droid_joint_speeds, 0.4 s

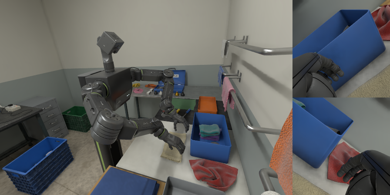R joints 85 43 -120 117 18 -58 109, 502 -120 881, 12 14 -98, 99 0 13, 44, tips 13 11 105, 18 68 106, 3 67 105, -11 68 102, -23 70 92. L joints 83 34 -118 114 21 -61 108, 497 63 876, 10 -13 -99, -99 7 -11, 59, tips 12 -4 104, 18 -75 106, 4 -75 105, -11 -76 102, -23 -76 91. Torso joints 761. Base. Camera 618 -715 1447, -38 84 -38, 92 38 -9

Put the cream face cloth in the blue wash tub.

[0.14, 0.27, 0.00, 0.21, -0.13, -0.01, -0.06, 0.45, 0.000, 0.000, 0.000, 0.000, 0.000, 0.000, 0.000, 0.000, 0.000, 0.000, 0.000, 0.000, 0.000, 0.000, 0.000, 0.21, -0.01, -0.18, 0.03, 0.04, 0.39, -0.42, 0.25, 0.000, 0.000, 0.000, 0.000, 0.000, 0.000, 0.000, 0.000, 0.000, 0.000, 0.000, 0.000, 0.000, 0.000, 0.000, -0.001, 0.000, 0.000, 0.000]
